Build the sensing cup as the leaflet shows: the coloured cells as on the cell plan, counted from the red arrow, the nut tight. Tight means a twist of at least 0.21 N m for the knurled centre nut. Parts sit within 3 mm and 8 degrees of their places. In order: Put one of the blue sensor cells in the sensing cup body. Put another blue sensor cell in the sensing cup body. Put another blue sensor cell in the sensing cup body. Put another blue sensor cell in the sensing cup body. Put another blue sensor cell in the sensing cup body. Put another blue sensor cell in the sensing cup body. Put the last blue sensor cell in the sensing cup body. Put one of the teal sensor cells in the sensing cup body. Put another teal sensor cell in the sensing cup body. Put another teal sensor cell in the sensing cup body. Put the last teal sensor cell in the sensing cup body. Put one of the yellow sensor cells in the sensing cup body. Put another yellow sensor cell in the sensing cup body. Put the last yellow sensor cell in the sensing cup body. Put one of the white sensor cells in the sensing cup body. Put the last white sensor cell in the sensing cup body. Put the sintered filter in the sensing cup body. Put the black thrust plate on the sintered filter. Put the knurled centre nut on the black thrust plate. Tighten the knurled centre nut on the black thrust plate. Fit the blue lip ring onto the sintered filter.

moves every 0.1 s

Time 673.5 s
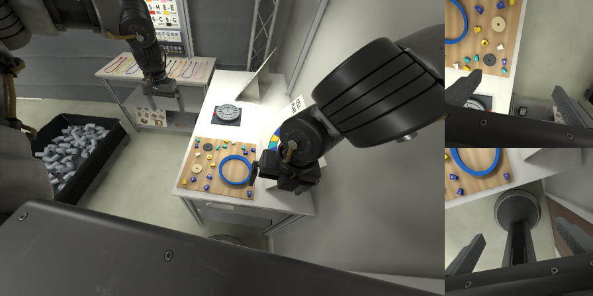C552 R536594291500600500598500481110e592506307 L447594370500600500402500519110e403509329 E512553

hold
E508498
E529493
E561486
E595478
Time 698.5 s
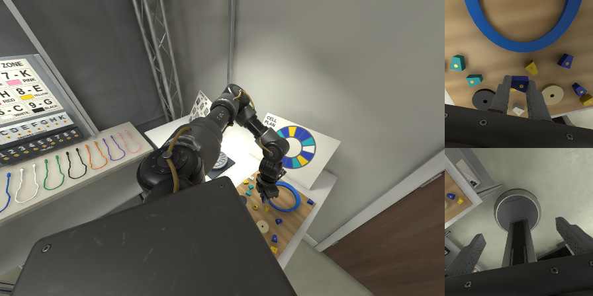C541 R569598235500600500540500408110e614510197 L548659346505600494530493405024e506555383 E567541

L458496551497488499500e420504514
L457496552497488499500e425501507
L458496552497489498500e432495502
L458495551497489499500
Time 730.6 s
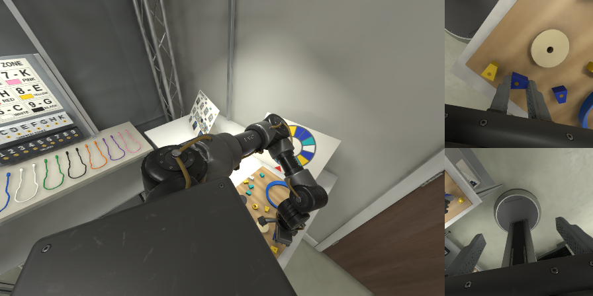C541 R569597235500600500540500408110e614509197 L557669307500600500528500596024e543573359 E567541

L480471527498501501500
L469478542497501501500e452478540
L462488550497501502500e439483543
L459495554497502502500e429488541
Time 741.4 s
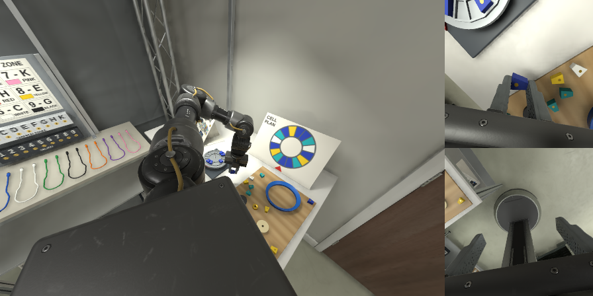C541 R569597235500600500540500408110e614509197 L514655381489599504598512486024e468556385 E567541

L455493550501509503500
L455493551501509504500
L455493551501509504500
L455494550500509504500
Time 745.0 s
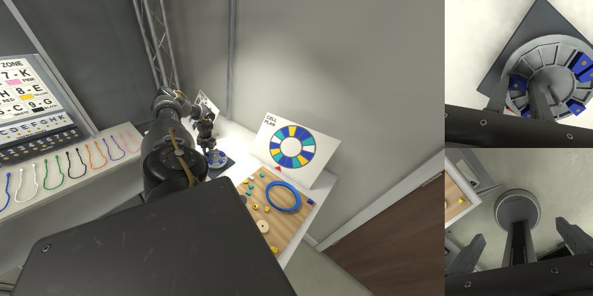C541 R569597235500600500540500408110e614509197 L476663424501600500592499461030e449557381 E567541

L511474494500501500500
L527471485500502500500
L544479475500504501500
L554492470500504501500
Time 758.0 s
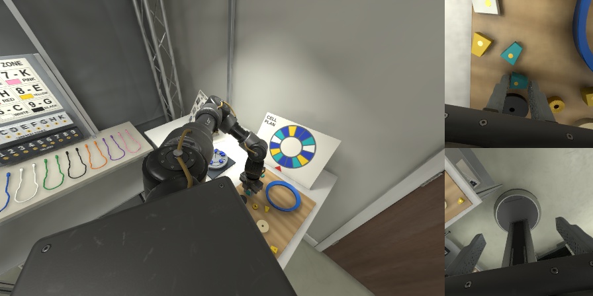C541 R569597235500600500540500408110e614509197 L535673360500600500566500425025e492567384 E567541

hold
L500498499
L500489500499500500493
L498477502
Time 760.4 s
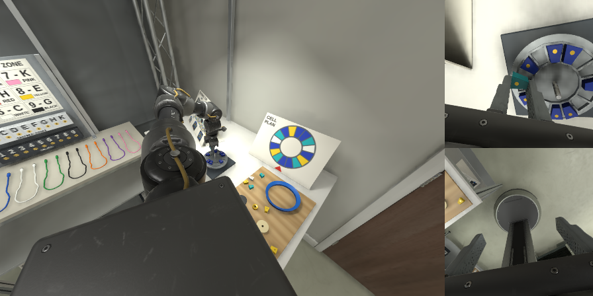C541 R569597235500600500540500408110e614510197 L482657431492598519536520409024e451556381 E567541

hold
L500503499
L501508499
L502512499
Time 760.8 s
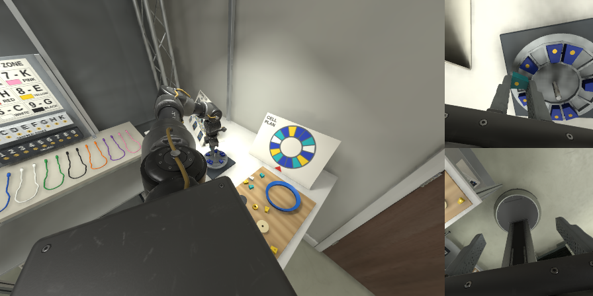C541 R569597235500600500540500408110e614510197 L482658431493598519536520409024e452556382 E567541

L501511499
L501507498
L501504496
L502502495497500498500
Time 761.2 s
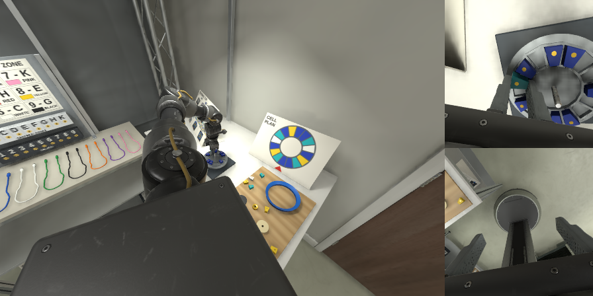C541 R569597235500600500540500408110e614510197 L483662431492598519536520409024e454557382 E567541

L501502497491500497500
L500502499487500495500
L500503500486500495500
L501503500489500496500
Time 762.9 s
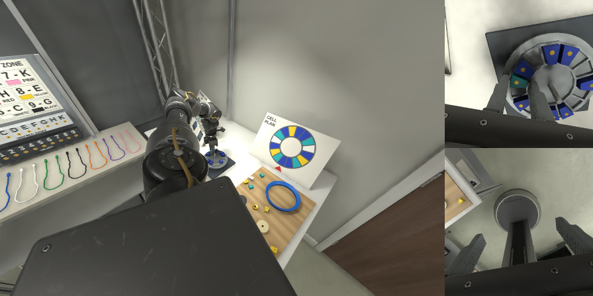C541 R569597235500600500540500408110e614510197 L483661430500600500537500407030e459559383 E567541

L516473491500498500500
L531473482500497500500
L547484474500496500500
L555497470500496500500
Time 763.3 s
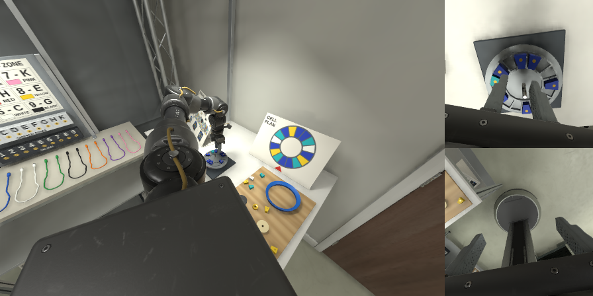C541 R569597235500600500540500408110e614510197 L493653425500600500540500408034e458556383 E567541

L560507468499496500500
L560508468499495500500
L559508467500495500500e538503505
L559507467500495500500
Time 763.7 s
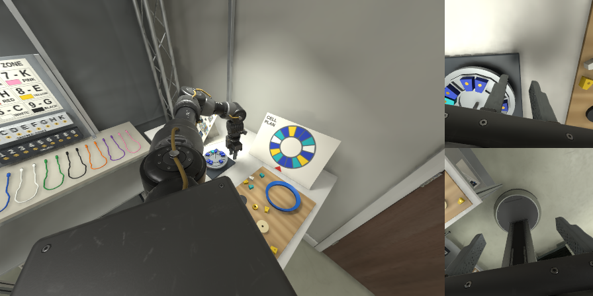C541 R569597235500600500540500408110e614510197 L519657411500600500546500411034e470558385 E567541

L559507467500496500500
L560507467500495500500
L560508467500495500500
L557509468500495500500
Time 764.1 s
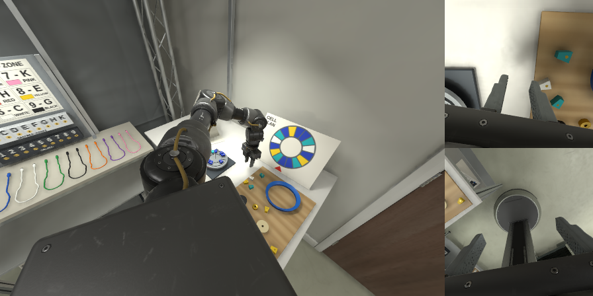C541 R569597235500600500540500408110e614510197 L539659401500600500552500414034e488561385 E567541

L551512472500496499500
L542516477500497499500
L525518486
L512517493
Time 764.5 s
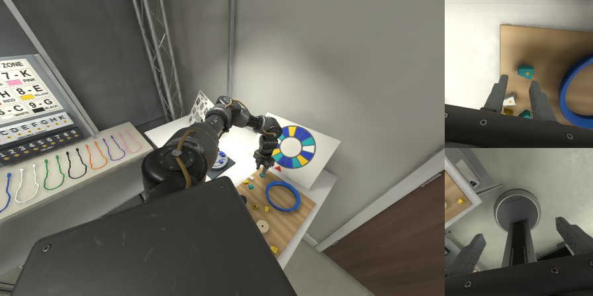C541 R569597235500600500540500408110e614510197 L555665392500600500555500417034e503566382 E567541

L502511499
hold
hold
hold
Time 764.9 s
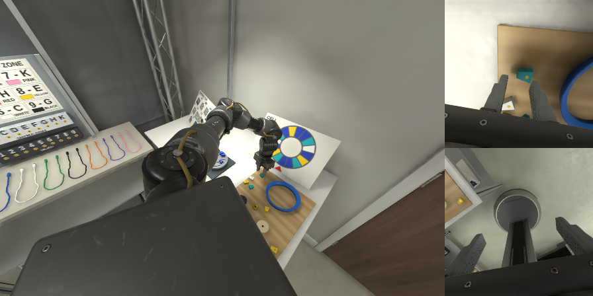C541 R569597235500600500540500408110e614510197 L556668391500600500555500417034e505568382 E567541

hold
L504504497
L506509495
L506512495
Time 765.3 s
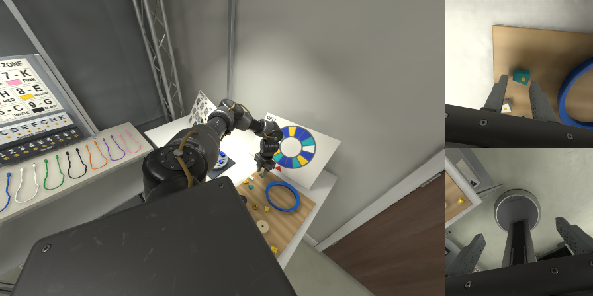C541 R569597235500600500540500408110e614510197 L558670390500600500555500417034e506569381 E567541

L503512498
L501509500
L499506500500500500483
hold
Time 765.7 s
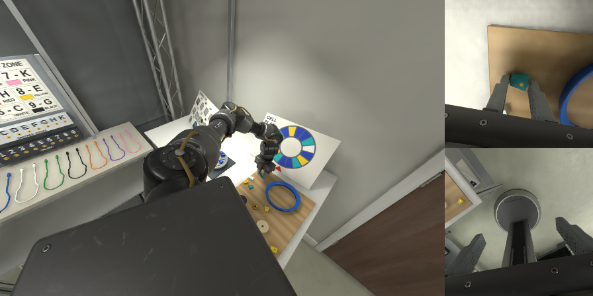C541 R569597235500600500540500408110e614510197 L558673390500600500555500417025e507571380 E567541

hold
hold
L500498500
L500489500500499500493
L497478502500498500500
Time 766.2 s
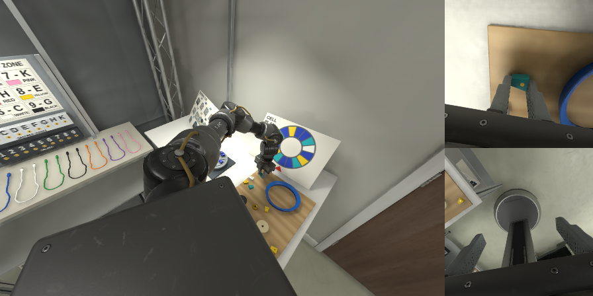C541 R569597235500600500540500408110e614510197 L558672390500600500555500417024e507570380 E567541

L484470508500492499500
L467469516499484497500
L450476524499475495500
L441484530498471493500
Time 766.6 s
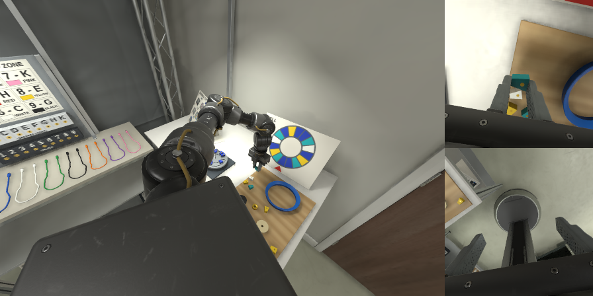C541 R569597235500600500540500408110e614510197 L547661395504600500570497429024e491564385 E567541

L438490532497469493500
L438491532497469493500
L439490531496469494500
L439490530496470494500
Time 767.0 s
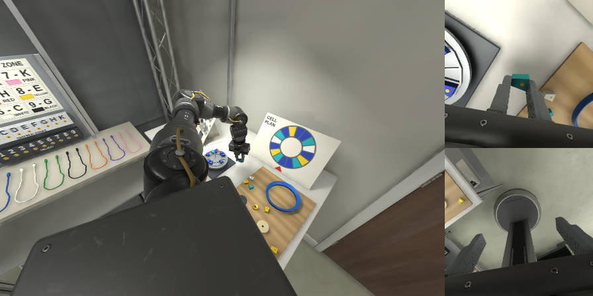C541 R569597235500600500540500408110e614510197 L523657407513599500592488463024e466560384 E567541

L443491528495472494500
L449494525496475495500
L466502517497483496500
L481509510498490498500
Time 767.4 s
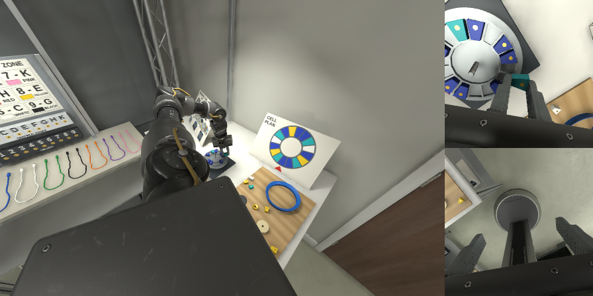C541 R569597235500600500540500408110e614510197 L504655417520598500598480496024e451556381 E567541

L494509503
hold
hold
hold
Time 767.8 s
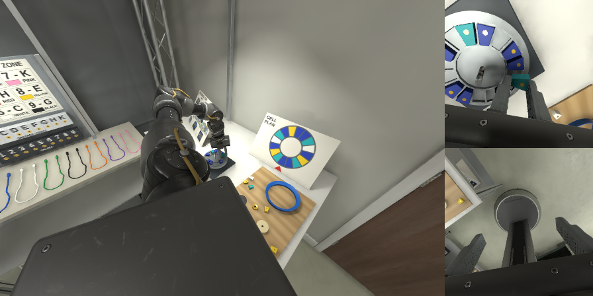C541 R569597235500600500540500408110e614510197 L502657417521598499598479499024e450556381 E567541

hold
hold
L501506499
L502512498
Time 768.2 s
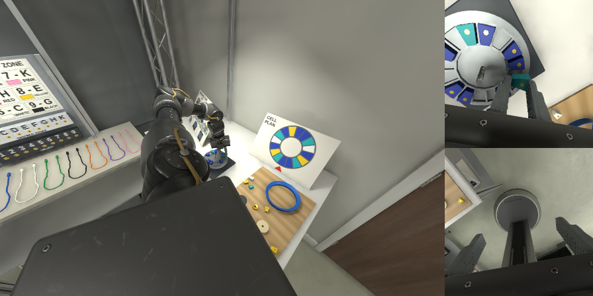C541 R569597235500600500540500408110e614510197 L502657417521598499598479499024e451556381 E567541

L501513498501501500500
L501510500
L497505500
L495502500500500501500
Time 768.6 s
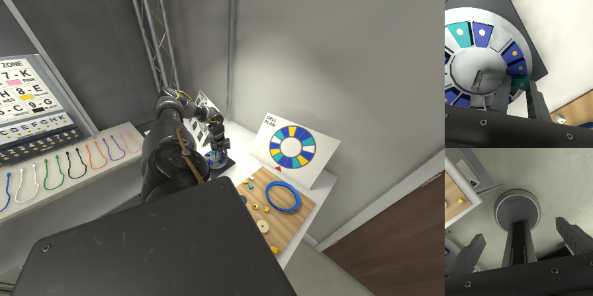C541 R569597235500600500540500408110e614510197 L503662417521598500598479498024e452558381 E567541

L495501500500499507500
L499502500500500512500
L501503500500500515500
L502504500500500514500e529506506
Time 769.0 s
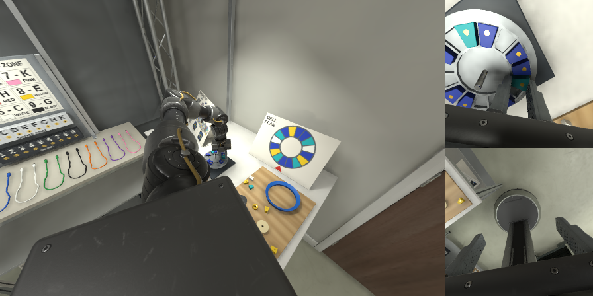C541 R569597235500600500540500408110e614510197 L501663417508600500600492498024e457560383 E567541

L502503500500500509500
L501501500501500504500
hold
L500500499500500500500
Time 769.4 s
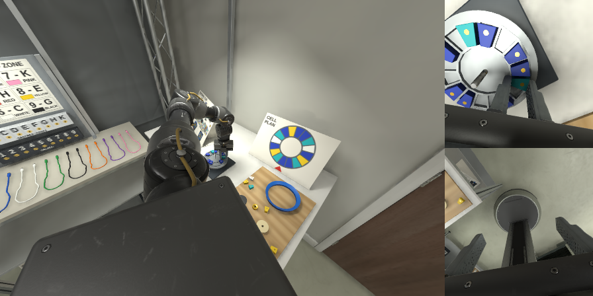C541 R569597235500600500540500408110e614510197 L502664417500600501600500499024e462560384 E567541

hold
hold
hold
L500500500500500500510
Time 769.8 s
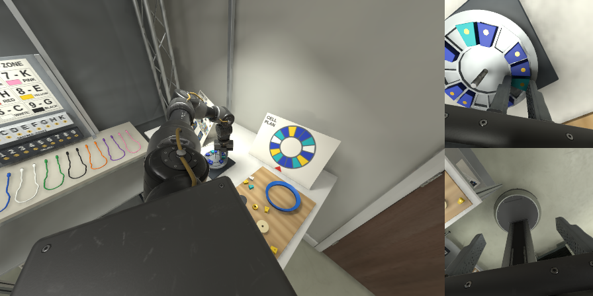C541 R569597235500600500540500408110e614510197 L502664417500600500600500499024e463560384 E567541

L500500500500500500506
hold
hold
hold
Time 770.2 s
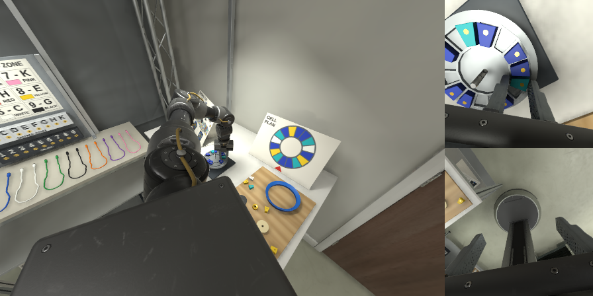C541 R569597235500600500540500408110e614510197 L502664417500600500600500499030e463560384 E567541

hold
L500494498
L500484496
L501482481500501500504
L502490458500502500500
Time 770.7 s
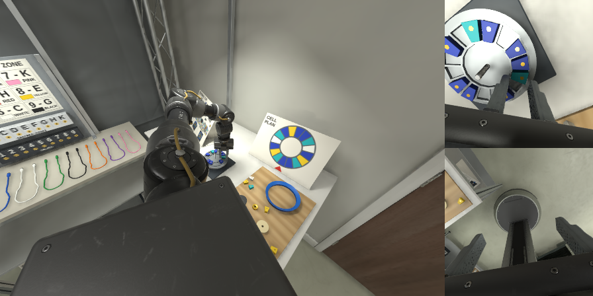C541 R569597235500600500540500408110e614510197 L502659415500600500600500498030e460559383 E567541

L502500438500503500500
L502505429500503500500
L503506427500503500500
L503507426499503500500
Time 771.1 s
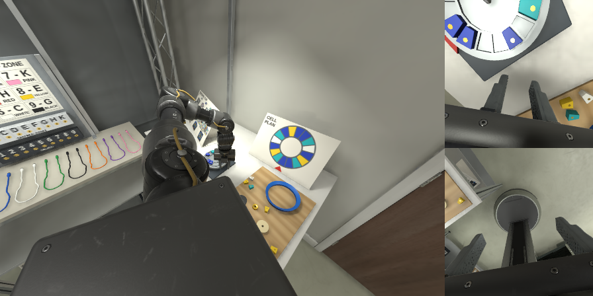C541 R569597235500600500540500408110e614510197 L503660390500600501600500494034e453557382 E567541

L503507427499503500500
L503507427499503500500
L503507428499504499500
L502507434499503500500e530513506
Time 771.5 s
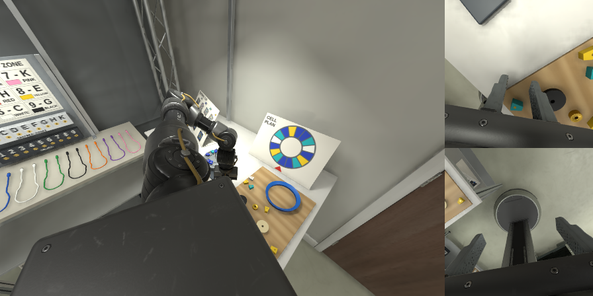C541 R569597235500600500540500408110e614510197 L505663362500600501599500490034e458561383 E567541

L502509449499502500500e532514504
L503512469
L500513486500501500500
L499508496
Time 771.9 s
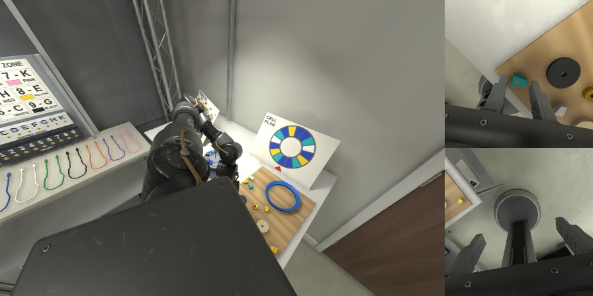C541 R569597235500600500540500408110e614509197 L505667348500600500599500488034e467566384 E567541

hold
hold
hold
L503504497499499500500
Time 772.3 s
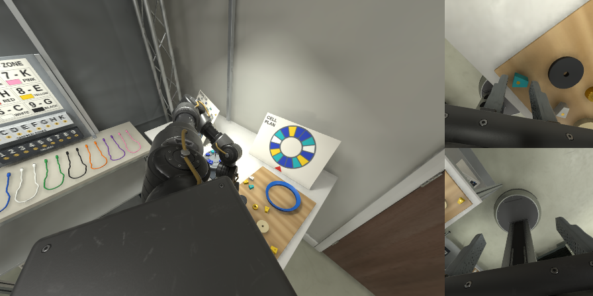C541 R569597235500600500540500408110e614510197 L505668347500600500599500487034e468566384 E567541

L504509496
L503512496
L501511498500499500500
L500508499
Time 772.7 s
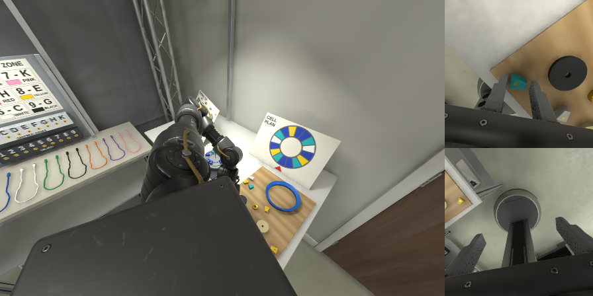C541 R569597235500600500540500408110e614510197 L506671346500600500599500489034e470568384 E567541

L500506500500500500483
hold
hold
hold
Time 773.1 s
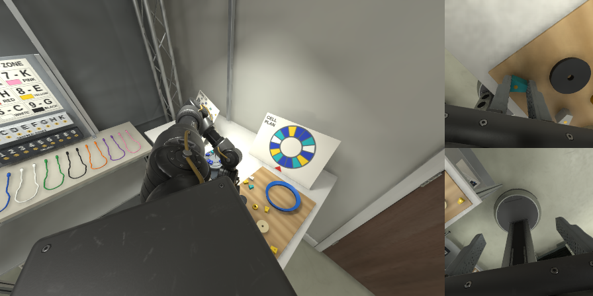C541 R569597235500600500540500408110e614510197 L506673346500600500599500489025e470569384 E567541

L500498500
L500489500
L499479502500499501493
L493471516500496502500
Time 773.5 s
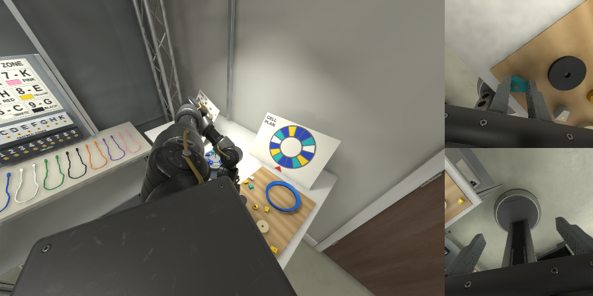C541 R569597235500600500540500408110e614510197 L506669346500600500599500489024e469567384 E567541

L485470532499493503500
L478477549499490504500
L473486559498488505500
L471492563499487506500
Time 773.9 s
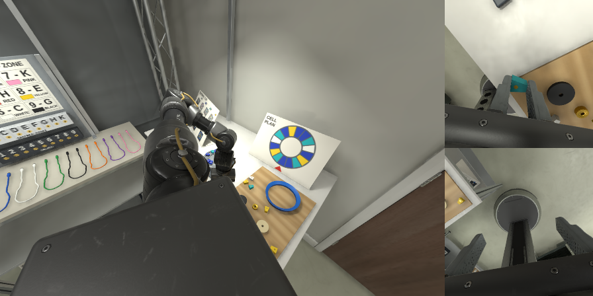C541 R569597235500600500540500408110e614510197 L499660363495600498600505501024e454558382 E567541

L472492564499487506500
L473492564500487506500
L472492563500487506500
L472492563500487506500
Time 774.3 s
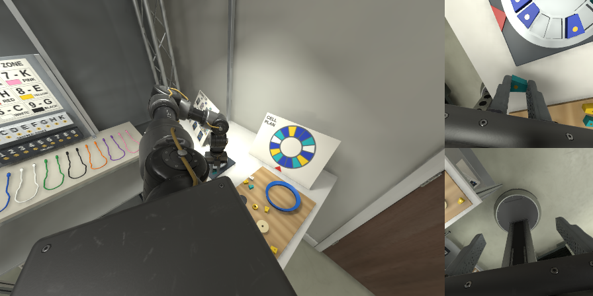C541 R569597235500600500540500408110e614510197 L489658384489599495598511516024e447555380 E567541

L472492562501487506500
L474494557501489506500
L477496550501490505500
L485503534501494504500
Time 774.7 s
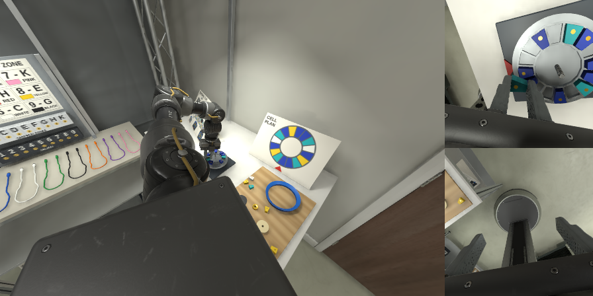C541 R569597235500600500540500408110e614510197 L477655409483598492592519533024e450556381 E567541

L493509518501497503500
L498510506
hold
hold
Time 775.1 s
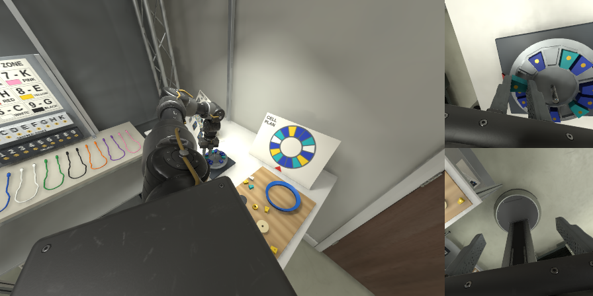C541 R569597235500600500540500408110e614510197 L475657414480598492591521536024e454558382 E567541

hold
hold
L500505500500499499500
L501511500501499499500
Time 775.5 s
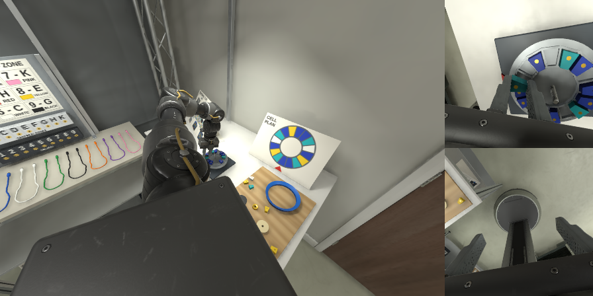C541 R569597235500600500540500408110e614510197 L475658414481598492591521536024e454558382 E567541

L500513499
L501510500
L503505501
L504502502501500498500
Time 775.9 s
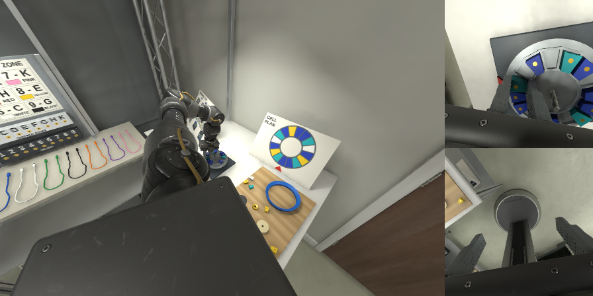C541 R569597235500600500540500408110e614510197 L476662414481598493591520537024e455559382 E567541

L504502501502500494500
L501502500504500489500
L500503500505500486500
L500503500505500487500
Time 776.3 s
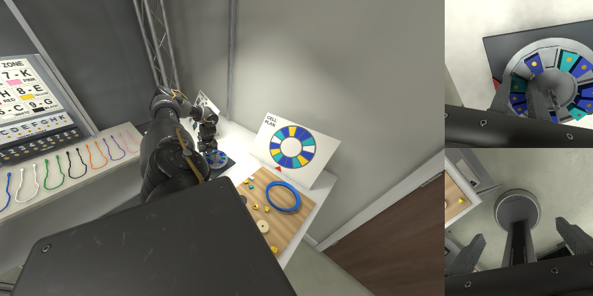C541 R569597235500600500540500408110e614510197 L476663414495600498593505537024e449556381 E567541

L500502500503500491500
hold
hold
hold
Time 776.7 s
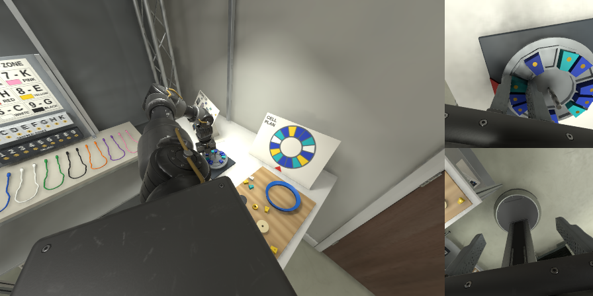C541 R569597235500600500540500408110e614510197 L476663414501600500593500538024e444554379 E567541

hold
L500500500500500500510
L500500500500500500506
hold
hold
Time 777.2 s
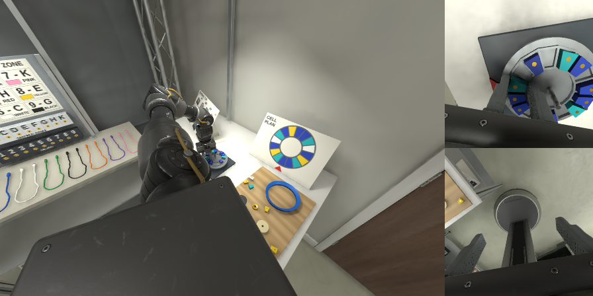C541 R569597235500600500540500408110e614510197 L476664414501600500593500537030e444554379 E567541

L500494500
L500483499
L510475493501500500504
L526473481500501500500
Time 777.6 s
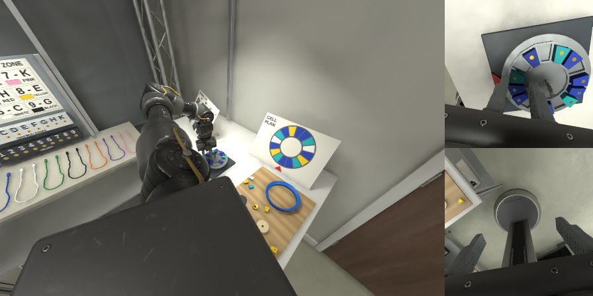C541 R569597235500600500540500408110e614510197 L478657413501600500593499537034e442552378 E567541

L543480470500502500500
L553492462500503500500
L558504459500504500500
L559509458499504500500
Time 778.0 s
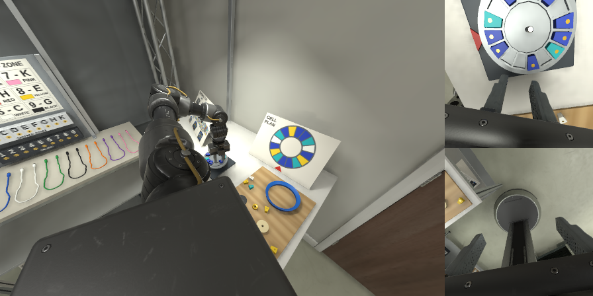C541 R569597235500600500540500408110e614510197 L498655399501600501594499533034e447554380 E567541

L559509459499503500500
L559508458500503500500
L559508458500503500500
L559508458500504500500e557519506
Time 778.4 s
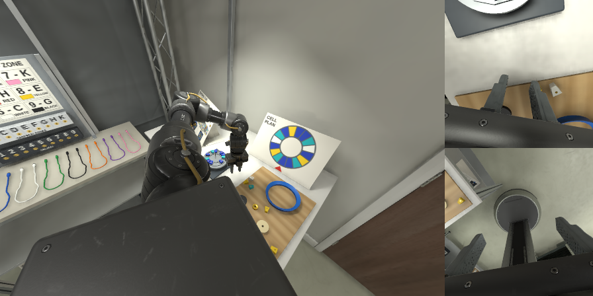C541 R569597235500600500540500408110e614509197 L521658383501600500595499530034e464562384 E567541

L555511461e557517503
L549516465500503500500
L535520474
L519521486
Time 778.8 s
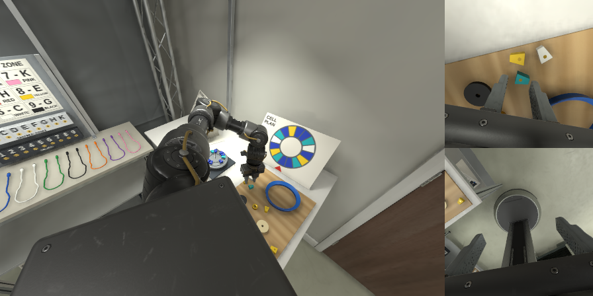C541 R569597235500600500540500408110e613509197 L538664371500600500596500527034e484568385 E567541

L506516496
L500509499
hold
hold
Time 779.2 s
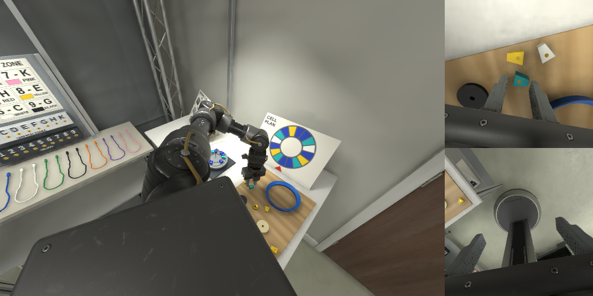C541 R569597235500600500540500408110e614509197 L539668371500600500596499527034e487571384 E567541

L501499500
hold
hold
hold
hold
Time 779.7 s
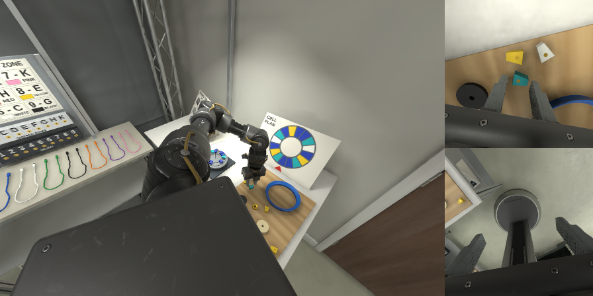C541 R569597235500600500540500408110e614509197 L539667371501600500596499527034e487571384 E567541

L500499500
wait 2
L500500500
L501501500
L503505497500501500500
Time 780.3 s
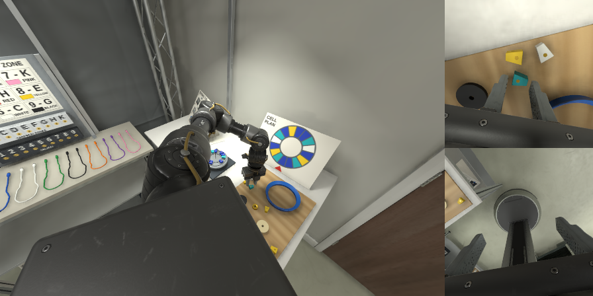C541 R569597235500600500540500408110e614509197 L540667371501600500596499527034e487571384 E567541

L505509494500501501500
L505512495
L502512498
L500509500
